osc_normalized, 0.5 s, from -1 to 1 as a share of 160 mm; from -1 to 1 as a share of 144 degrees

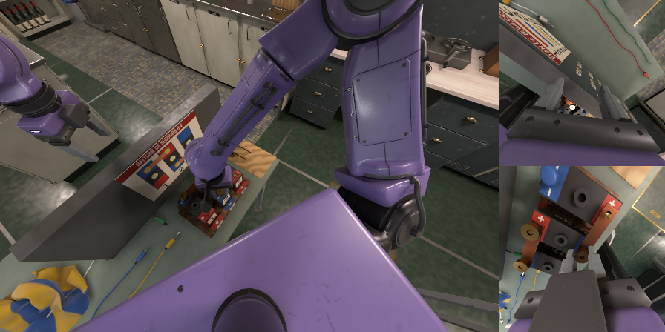R 317 -30 145, 0 0 -100, -35 -94 0, 26. L 502 198 323, 0 0 -100, 88 -48 0, 66. Base. Head -27 62. Camera 108 -30 666, 42 -22 -88, -46 -89 0

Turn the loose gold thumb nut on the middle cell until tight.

[-0.004, -0.002, -0.001, 0.002, 0.001, 0.438, 0.23, 0.000, 0.000, 0.000, 0.000, 0.000, 0.000, -0.40, 0.000, 0.000, 0.000, 0.000, 0.000]
